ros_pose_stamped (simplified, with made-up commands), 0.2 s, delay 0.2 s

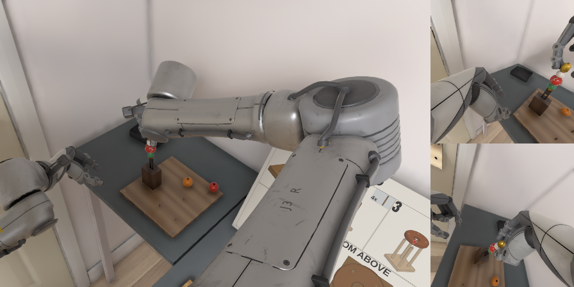R 674 50 186, -1 -1 -100, 70 72 -2, 22, tips 15 32 134, 26 69 136, 7 70 135, -11 44 70. L 585 152 90, 46 -48 -75, -72 -70 0, 15, tips 15 -29 135, 17 -72 135, 7 -47 80, -11 -44 71. Base. Camera 128 -264 737, 72 20 -67, 35 -93 10
right_pose: {position: {x: 0.6739, y: 0.0504, z: 0.1855}, orientation: {x: -0.377, y: -0.926, z: 0.008, w: 0.003}}
right_gripper: {position: 0.0216}
right_thumb: {thumb_x: 0.0155, thumb_y: 0.0319, thumb_z: 0.1345}
right_index: {index_x: 0.0260, index_y: 0.0695, index_z: 0.1359}
right_middle: {middle_x: 0.0069, middle_y: 0.0699, middle_z: 0.1354}
right_ring: {ring_x: -0.0108, ring_y: 0.0435, ring_z: 0.0700}
left_pose: {position: {x: 0.5846, y: 0.1517, z: 0.0903}, orientation: {x: 0.861, y: -0.363, z: 0.328, w: 0.140}}
left_gripper: {position: 0.0151}
left_thumb: {thumb_x: 0.0149, thumb_y: -0.0285, thumb_z: 0.1345}
left_index: {index_x: 0.0166, index_y: -0.0725, index_z: 0.1355}
left_middle: {middle_x: 0.0068, middle_y: -0.0472, middle_z: 0.0803}
left_ring: {ring_x: -0.0110, ring_y: -0.0435, ring_z: 0.0714}
base: {forward: 0.0000, left: 0.0000, turn_left: 0.000}

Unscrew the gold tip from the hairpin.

right_pose: {position: {x: 0.6745, y: 0.0532, z: 0.1858}, orientation: {x: -0.722, y: -0.692, z: 0.003, w: 0.001}}
right_gripper: {position: 0.0212}
right_thumb: {thumb_x: 0.0157, thumb_y: 0.0319, thumb_z: 0.1346}
right_index: {index_x: 0.0260, index_y: 0.0694, index_z: 0.1359}
right_middle: {middle_x: 0.0069, middle_y: 0.0699, middle_z: 0.1353}
right_ring: {ring_x: -0.0108, ring_y: 0.0437, ring_z: 0.0706}
left_pose: {position: {x: 0.5845, y: 0.1522, z: 0.0902}, orientation: {x: 0.861, y: -0.363, z: 0.328, w: 0.139}}
left_thumb: {thumb_x: 0.0149, thumb_y: -0.0286, thumb_z: 0.1346}
left_index: {index_x: 0.0164, index_y: -0.0729, index_z: 0.1355}
left_middle: {middle_x: 0.0067, middle_y: -0.0471, middle_z: 0.0811}
left_ring: {ring_x: -0.0110, ring_y: -0.0435, ring_z: 0.0715}
